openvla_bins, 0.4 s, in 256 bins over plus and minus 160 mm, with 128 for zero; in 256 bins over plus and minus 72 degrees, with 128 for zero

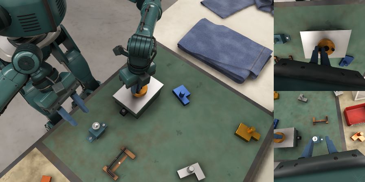R -168 71 646, 43 71 55, -52 70 -49, 40. L -4 -7 780, -7 54 84, 81 -46 36, 9. Base. Camera 746, 7 -54 -84

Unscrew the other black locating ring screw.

128 128 128 128 128 128 92 129 129 128 134 78 51 0 128 128 128
